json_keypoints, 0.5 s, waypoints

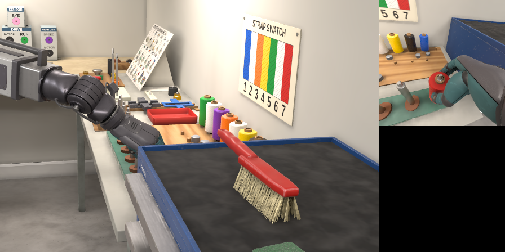R 593 -311 122, 27 42 -87, 83 -56 -1, 47, tips 15 14 122, 24 77 123, 6 76 123, -8 28 64, -17 31 57. Base. Camera 332 -1589 589, 26 92 -28, 96 -26 4
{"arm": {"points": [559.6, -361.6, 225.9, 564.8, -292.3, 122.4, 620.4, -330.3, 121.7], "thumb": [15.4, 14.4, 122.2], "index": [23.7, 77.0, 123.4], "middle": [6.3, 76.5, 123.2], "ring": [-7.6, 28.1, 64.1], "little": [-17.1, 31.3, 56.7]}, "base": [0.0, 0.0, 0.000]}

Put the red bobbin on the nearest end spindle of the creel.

{"arm": {"points": [560.3, -362.1, 225.2, 559.7, -289.0, 121.8, 626.5, -334.5, 120.8], "thumb": [15.4, 6.0, 121.9], "index": [23.8, 86.0, 122.8], "middle": [6.3, 85.2, 122.7], "ring": [-8.0, 28.5, 68.0], "little": [-17.5, 31.8, 59.1]}}
